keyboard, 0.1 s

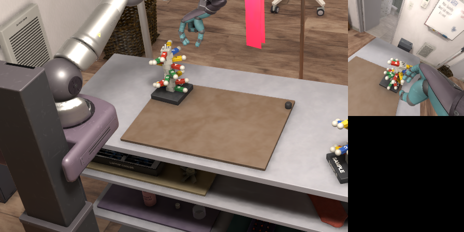R -46 939 1646, -10 98 -15, -85 -1 53, 30, tips 15 26 124, 24 71 125, 6 71 125, -10 40 65, -21 39 59. Base. Camera 1176, -7 60 79, 99 12 0

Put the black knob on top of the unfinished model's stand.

> d17 f8 s7 i1 e4 l1 x1 thumb 0 -9 2 index 0 4 1 middle 0 3 1 ring 0 0 2 little 0 0 2
